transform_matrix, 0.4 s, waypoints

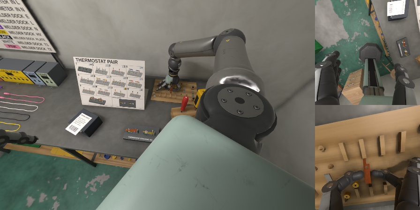R 422 -633 8, 1 0 -100, 91 42 1, 16, tips 0 -17 129, 23 100 132, 0 16 131, -23 102 129. L 398 102 402, 0 0 -100, 0 -100 0, 126, tips 0 76 145, 23 -74 147, 0 -74 147, -23 -74 147. Base. Head -52 52. Camera 100 -61 674, 38 -48 -79, -79 -62 0
right matrix: -0.419 0.908 0.009 0.422 0.908 0.419 0.004 -0.633 0.000 0.010 -1.000 0.008; gripper: 0.016; thumb: 0.000 -0.017 0.129; index: 0.023 0.100 0.132; middle: 0.000 0.016 0.131; ring: -0.023 0.102 0.129
left matrix: 1.000 0.000 -0.003 0.398 0.000 -1.000 0.001 0.102 -0.003 -0.001 -1.000 0.402; gripper: 0.126; thumb: 0.000 0.076 0.145; index: 0.023 -0.074 0.147; middle: 0.000 -0.074 0.147; ring: -0.023 -0.074 0.147
base: 0.000 0.000 0.000
head: -0.907 0.909

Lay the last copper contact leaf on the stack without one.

right matrix: -0.420 0.908 0.009 0.422 0.908 0.420 0.004 -0.634 0.000 0.010 -1.000 0.011; thumb: 0.000 -0.017 0.130; index: 0.023 0.103 0.128
left matrix: 1.000 0.000 -0.002 0.398 0.000 -1.000 0.000 0.102 -0.002 0.000 -1.000 0.402
